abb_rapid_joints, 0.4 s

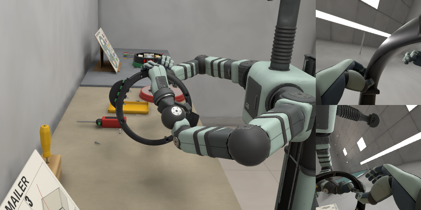R joints 82 63 88 110 -33 -48 -94, 427 -85 311, 11 97 -23, -30 25 92, 44, tips 13 11 104, 18 67 105, 3 68 105, -11 68 102. L joints 92 53 70 117 -53 -4 -97, 490 39 348, 46 -89 -3, -1 3 -100, 0, tips 13 -35 103, 17 -45 104, 3 -46 104, -10 -43 101. Torso joints 678. Base. Camera 516 1115 611, -5 -94 -33, -100 4 5
T_ROB_R: MoveAbsJ [82.0,63.4,88.5,109.6,-32.8,-48.4,-94.1], vmax, fine, tool0;
T_ROB_R: g_MoveTo 44.2;
T_ROB_R: Set_thumb [12.9,10.8,104.2];
T_ROB_R: Set_index [17.5,67.4,105.2];
T_ROB_R: Set_middle [3.1,67.9,104.9];
T_ROB_R: Set_ring [-10.8,68.3,101.9];
T_ROB_L: MoveAbsJ [91.8,53.1,69.7,117.2,-52.5,-4.4,-96.7], vmax, fine, tool0;
T_ROB_L: g_MoveTo 0.0;
T_ROB_L: Set_thumb [12.7,-34.8,102.7];
T_ROB_L: Set_index [17.2,-45.2,103.6];
T_ROB_L: Set_middle [2.9,-45.6,103.5];
T_ROB_L: Set_ring [-10.3,-42.7,100.9];
Set_torso [677.7];
Set_base [0.0,0.0,0.0];

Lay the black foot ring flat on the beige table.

T_ROB_R: MoveAbsJ [75.0,53.2,89.1,109.5,-45.6,-47.9,-102.7], vmax, fine, tool0;
T_ROB_R: g_MoveTo 44.4;
T_ROB_R: Set_thumb [13.1,10.5,104.2];
T_ROB_R: Set_index [17.5,67.0,105.1];
T_ROB_R: Set_middle [3.1,68.0,104.9];
T_ROB_R: Set_ring [-10.8,68.2,101.9];
T_ROB_L: MoveAbsJ [91.9,53.2,69.7,117.3,-52.4,-4.3,-96.6], vmax, fine, tool0;
T_ROB_L: Set_thumb [13.9,-55.9,91.8];
T_ROB_L: Set_index [16.4,-28.2,94.6];
T_ROB_L: Set_middle [3.2,-43.4,102.5];
T_ROB_L: Set_ring [-10.0,-39.2,99.2];
Set_base [0.1,-0.3,0.0];
